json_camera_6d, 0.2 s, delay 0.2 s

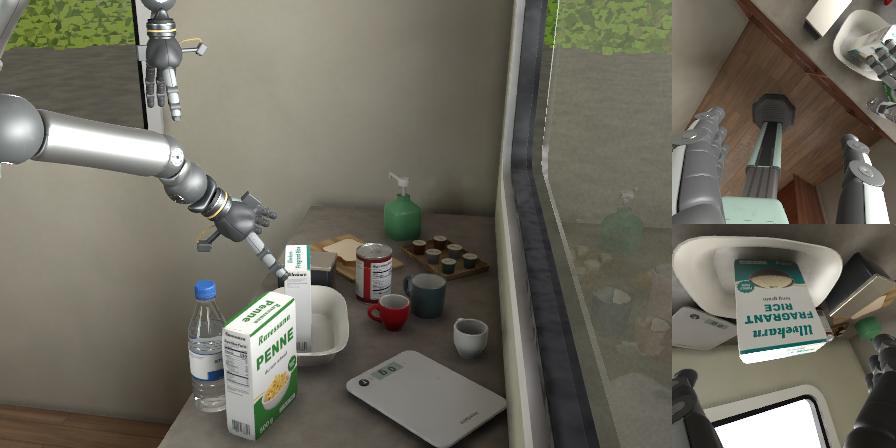R -116 50 1385, 66 53 53, -27 -50 83, 126, tips 0 -100 127, 23 96 132, 0 96 133, -23 96 132. L -362 -254 1522, 0 93 37, 42 34 -84, 126, tips 0 76 145, 23 -74 147, 0 -74 147, -23 -74 147. Camera 1715, 0 -93 -37
{"right": {"position": [-0.116, 0.050, 1.385], "rotation": [-0.703, 0.687, 0.185, -0.269, -0.497, 0.825], "gripper": 0.126, "thumb": [0.000, -0.100, 0.127], "index": [0.023, 0.096, 0.132], "middle": [0.000, 0.096, 0.133], "ring": [-0.023, 0.096, 0.132]}, "left": {"position": [-0.362, -0.254, 1.522], "rotation": [0.908, -0.154, 0.390, 0.419, 0.338, -0.843], "gripper": 0.126, "thumb": [0.000, 0.076, 0.145], "index": [0.023, -0.074, 0.147], "middle": [0.000, -0.074, 0.147], "ring": [-0.023, -0.074, 0.147]}}

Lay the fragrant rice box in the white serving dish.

{"right": {"position": [-0.134, 0.084, 1.394], "rotation": [-0.542, 0.788, 0.293, -0.332, -0.521, 0.787], "gripper": 0.126, "thumb": [0.000, -0.099, 0.127], "index": [0.023, 0.097, 0.132], "middle": [0.000, 0.097, 0.132], "ring": [-0.023, 0.097, 0.132]}, "left": {"position": [-0.363, -0.254, 1.523], "rotation": [0.908, -0.156, 0.390, 0.420, 0.336, -0.843], "gripper": 0.126, "thumb": [0.000, 0.076, 0.145], "index": [0.023, -0.074, 0.147], "middle": [0.000, -0.074, 0.147], "ring": [-0.023, -0.074, 0.147]}}
